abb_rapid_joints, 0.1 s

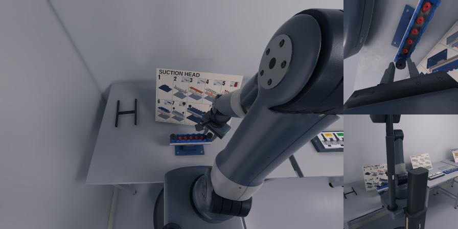R joints 8 17 128 0 36 -139, 306 -35 129, 0 0 -100, 76 65 0, 35. Torso joints 590. Base. Head -2 56. Camera 11 151 744, 56 -2 -83, -3 -100 0
MoveAbsJ [8.4,16.7,127.6,0.4,35.5,-139.3], vmax, fine, tool0;
g_MoveTo 34.7;
Set_torso [590.2];
Set_base [0.0,0.0,0.0];
Set_head [-1.9,56.0];

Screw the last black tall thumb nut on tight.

MoveAbsJ [8.5,16.8,127.6,0.3,35.4,-146.9], vmax, fine, tool0;
g_MoveTo 16.7;
Set_base [-0.1,0.0,0.0];
